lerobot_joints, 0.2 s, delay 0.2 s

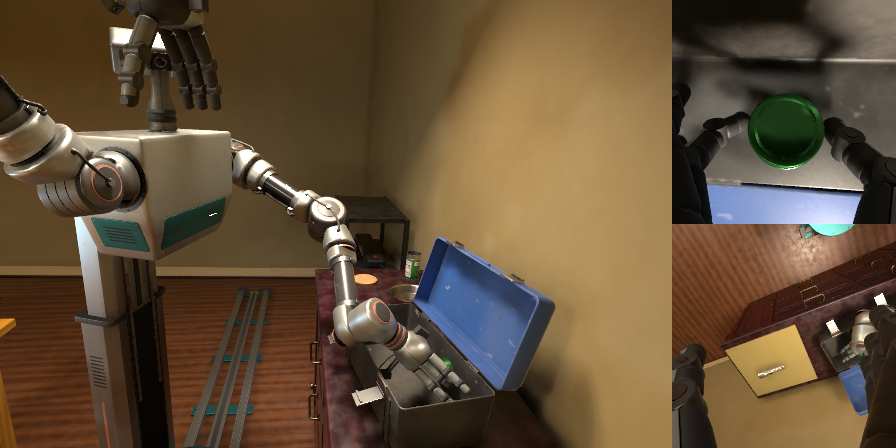R joints 11 139 15 99 -35 103 108, 330 -355 657, 0 0 -100, 0 100 0, 126, tips 0 -75 145, 23 74 147, 0 74 147, -23 74 147. L joints 70 -7 -121 56 31 -70 27, 751 -2 74, 73 29 -62, -36 93 1, 58, tips 0 40 144, 23 -79 145, 0 -35 147, -23 -89 140. Torso joints 797. Base. Camera 669 -831 641, -21 94 -27, 97 23 4
{"right_j1.pos": 11.0, "right_j2.pos": 139.5, "right_j3.pos": 15.4, "right_j4.pos": 99.1, "right_j5.pos": -35.4, "right_j6.pos": 103.4, "right_j7.pos": 108.1, "right_grip.pos": 100, "right_thumb_x.pos": 0.0, "right_thumb_y.pos": -75.3, "right_thumb_z.pos": 145.1, "right_index_x.pos": 23.0, "right_index_y.pos": 73.6, "right_index_z.pos": 146.7, "right_middle_x.pos": 0.0, "right_middle_y.pos": 73.6, "right_middle_z.pos": 146.7, "right_ring_x.pos": -23.0, "right_ring_y.pos": 73.6, "right_ring_z.pos": 146.7, "left_j1.pos": 70.0, "left_j2.pos": -7.0, "left_j3.pos": -120.8, "left_j4.pos": 55.6, "left_j5.pos": 31.3, "left_j6.pos": -70.2, "left_j7.pos": 27.4, "left_grip.pos": 46, "left_thumb_x.pos": 0.0, "left_thumb_y.pos": 40.4, "left_thumb_z.pos": 144.3, "left_index_x.pos": 23.0, "left_index_y.pos": -78.7, "left_index_z.pos": 144.6, "left_middle_x.pos": 0.0, "left_middle_y.pos": -35.0, "left_middle_z.pos": 146.6, "left_ring_x.pos": -23.0, "left_ring_y.pos": -88.7, "left_ring_z.pos": 140.2, "t1.pos": 797.1, "forward.pos": 0.0, "left.pos": 0.0, "turn_left.pos": 0.0}

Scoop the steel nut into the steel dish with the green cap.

{"right_j1.pos": 12.0, "right_j2.pos": 133.6, "right_j3.pos": 15.3, "right_j4.pos": 100.3, "right_j5.pos": -32.3, "right_j6.pos": 97.8, "right_j7.pos": 108.3, "right_grip.pos": 84, "right_thumb_x.pos": 0.0, "right_thumb_y.pos": -61.9, "right_thumb_z.pos": 145.4, "right_index_x.pos": 23.0, "right_index_y.pos": 59.9, "right_index_z.pos": 147.0, "right_middle_x.pos": 0.0, "right_middle_y.pos": 59.9, "right_middle_z.pos": 147.0, "right_ring_x.pos": -23.0, "right_ring_y.pos": 59.9, "right_ring_z.pos": 147.0, "left_j1.pos": 73.9, "left_j2.pos": -4.4, "left_j3.pos": -119.6, "left_j4.pos": 65.4, "left_j5.pos": 27.1, "left_j6.pos": -78.4, "left_j7.pos": 29.4, "left_grip.pos": 34, "left_thumb_x.pos": 0.0, "left_thumb_y.pos": 16.2, "left_thumb_z.pos": 138.7, "left_index_x.pos": 23.0, "left_index_y.pos": -78.4, "left_index_z.pos": 144.7, "left_middle_x.pos": 0.0, "left_middle_y.pos": 0.2, "left_middle_z.pos": 135.0, "left_ring_x.pos": -23.0, "left_ring_y.pos": -88.6, "left_ring_z.pos": 140.5, "t1.pos": 797.1, "forward.pos": 0.0, "left.pos": 0.0, "turn_left.pos": 0.0}
